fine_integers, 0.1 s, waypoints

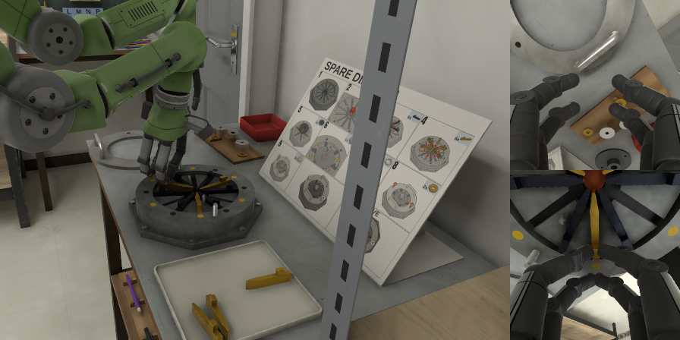R 343 110 65, -16 11 -98, -59 -80 0, 2, tips 18 -8 146, 18 10 146, -18 4 145, -18 -5 145. L 437 371 109, 0 0 -100, 52 85 0, 34, tips 18 25 147, 18 -25 147, -18 -25 147, -18 25 147. Base. Camera 257 -685 472, 30 84 -44, 95 -31 6
34298,11025,6523,-29148,9610,2914,163,1766,-766,14576,1842,998,14595,-1842,447,14544,-1842,-526,14515,43731,37116,10936,-8464,-30232,19,3393,1813,2512,14678,1842,-2481,14675,-1842,-2499,14668,-1842,2471,14665,0,0,0

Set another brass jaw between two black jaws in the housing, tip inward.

34141,11151,6169,-29147,9608,2980,0,1841,1305,13375,2042,-2100,12796,-1842,-2445,12647,-1842,2269,12720,43711,37109,10972,-8362,-30253,3,3370,1813,2523,14683,1842,-2493,14705,-1842,-2502,14658,-1842,2462,14642,44,5,1
